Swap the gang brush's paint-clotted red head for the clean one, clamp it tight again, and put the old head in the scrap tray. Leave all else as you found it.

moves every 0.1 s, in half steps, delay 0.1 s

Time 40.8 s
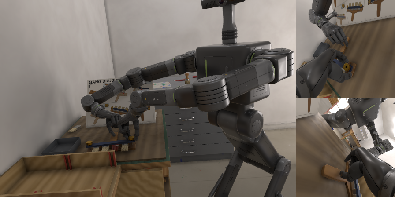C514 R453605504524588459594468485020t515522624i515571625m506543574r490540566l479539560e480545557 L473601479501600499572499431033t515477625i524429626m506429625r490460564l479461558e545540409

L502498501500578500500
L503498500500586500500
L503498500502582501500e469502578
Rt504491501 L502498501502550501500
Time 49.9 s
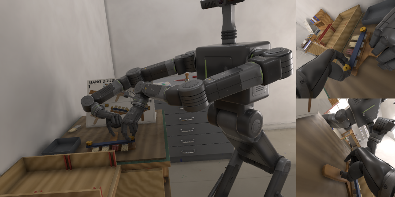C514 R453605504524588459593468485019t514523624i515571625m506543574r490540566l479539560e480545557 L472600479499600500560501580017t516470624i525438626m506436625r490457556l478458551e538548436

hold
hold
L508498496500500497500t500491498i499505499m500505498
L508498496500510497500t500499500i500501500m500501500
L508498496500548497500t500501500i500499500m500499500
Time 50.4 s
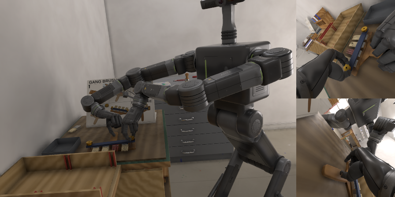C514 R453605504524588459593468485019t514523624i515571625m506543574r490540566l479539560e480545557 L472600479499600500560501580018t516470624i525438626m506436625r490457556l478458551e538548437

L508500496500588497500t499501500i500499500m500498500
L506500495500610497500t498502500i499499500m500498500e525486400
L504500498500616497500t499502500i499499500m500497500e528482405
Rt505489501 L504500501501616498500t499505500i499493499m500495500r500501502l500501501
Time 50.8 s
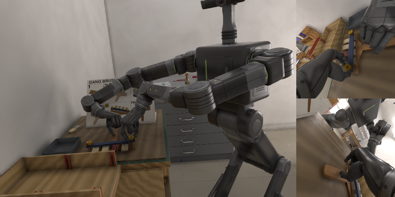C514 R453605504524588459594468485020t514522624i515571625m506543574r490540566l479539560e480545557 L472600478499600500591501541023t517472625i525435626m506434626r490457556l478458551e541547422

L505500503501612498500i499493499r500502506l501503503e526486435
L504498501501600498500r500501505l500502504e520478455
L502496501500588500500i500499500r500501503l501502504e506468477
L500496500502580501500i500501500r500500502l501501505e500466490
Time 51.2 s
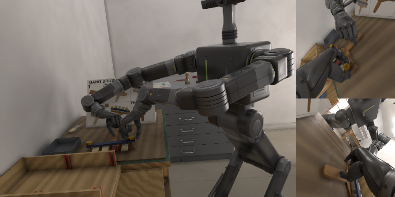C514 R453605504524588459594468485020t515522624i515571625m506543574r490540566l479539560e480545557 L473601479501600499594499466033t516477625i524428625m506429626r490459560l478460554e545543409

L498498499502576501500t499500500r500500502
L500496497503572500500i500501500r500500502l500499503
L501498498501572498500r500500502l500500501
Rt505490501 L503498500500578500500r500500502l500500501
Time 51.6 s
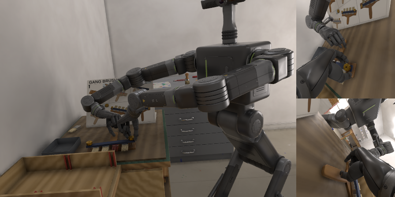C514 R453605504524588459594468485020t514522624i515571625m506543574r490540566l479539560e480545557 L473601478500600499563499422033t515477625i524429625m506429626r490459563l479461558e545541409

Rt505490502 L502498501500586500500
L502498501502580501500r500501501
L503498502502550501500r500501501
hold
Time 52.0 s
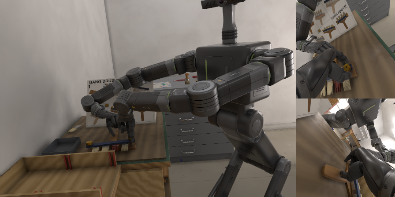C514 R453605504524588459594468485019t514523624i515571625m506543574r490540566l479539560e480545557 L473600479501600500512500401033t515477625i524429625m506429626r490459565l479461559e541547421

L502498497
L502498497500500500500
L501498498e498492503
Rt505489501
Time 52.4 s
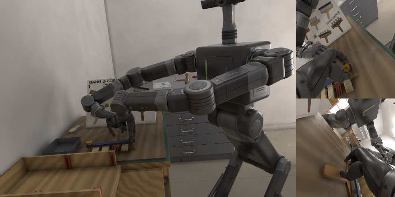C514 R453605504524588459594468485019t514523625i515571625m506543574r490540566l479539560e480545557 L473600478500600500503500400033t515477625i524429625m506429626r490460566l479461559e540547424

hold
Lt500498500i500501500m500502500
Lt500494500i500505500m500506500
Li500505500
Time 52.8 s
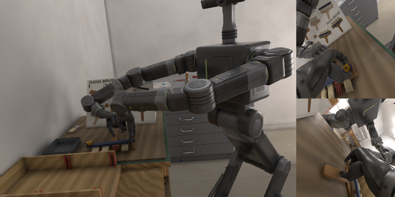C514 R453605504524588459594468485019t514523625i515571625m506543574r490540566l479539560e480545557 L473600479501600500503500400031t515476625i524430625m506430626r490460566l479461559e540546424

Lt500495500i500505500m500506500
Lt500495500i500505500m500501500
Lt500500499i500505500
Li500506500
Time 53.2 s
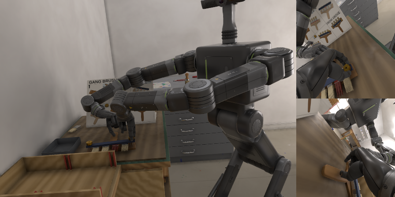C514 R453605504524588459594468485019t514523625i515571625m506543574r490540566l479539560e480545557 L473600479500600500503500400021t515472625i524436626m507434626r490460566l479461559e540546424

Rt505488500 Lt500494498i499502499m500504498
Lt501487497i499504498m500507497r500499498l500499498
Lt501485497i499505498m499507498r500500497l501500497
Lr500500497l501499497
L500498500499476502500i499506498m500507498r500500497l501499497
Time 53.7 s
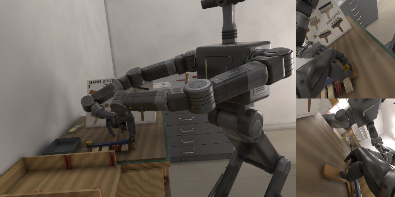C514 R453605504524588459593468485020t514522623i515571625m506543574r490540566l479539560e480545557 L473601479501600500503500400019t516470624i524437625m506435625r490459564l479461558e540546424

L500498500499440502500r500500497e522488435
Rt505490502 L501498498500420500500r500500497l500500498
L501498498500418500500t501486496i499506498m499508497r500500497l500500498e519460442
L501498498500424500500t502485496i498507498m499510497l500500498
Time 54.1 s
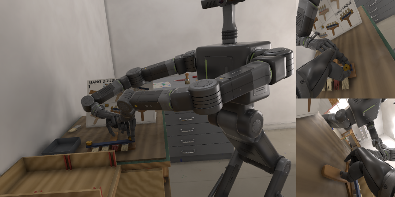C514 R453605504524588459593468485020t514522624i515571625m506543574r490540566l479539560e480545557 L473600479500600499536499407018t515469624i524438625m507435626r490460560l479460554e543544414

L501498498502428501500t502483495i498508498m499511496r500499498l500499498
Rt505491501 L502498497502430501500e505480486
L502500497500428500500r499499498l500499499e506518495
L502500497500426500500i499509497r499499499l500499499e503546507
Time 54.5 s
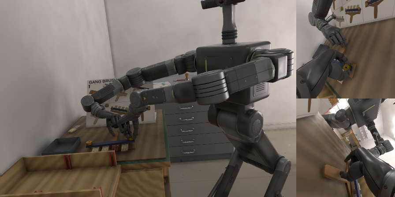C514 R453605504524588459593468485020t514523624i515571625m506543574r490540566l479539560e480545557 L473600479500600500577500437017t515468624i524437626m506434626r490459558l479459552e545536408

L501500496500414500500e500568524
L501500496498398499500t503485495i498509497r500498499
L502500494498386499500
L502500494497382500500
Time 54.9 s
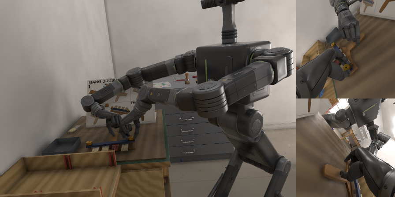C514 R453605504524588459593468485019t514523624i515571625m506543574r490540566l479539560e480545557 L473600479501600501600500492017t515468624i524437625m506434626r490458556l478458551e544546413

L503500495498382499500e470514601
Rt506490502 L505500493498382499500e470502611
L506500495497410498500e480498591
L508498496497454498500t499484495m500509496
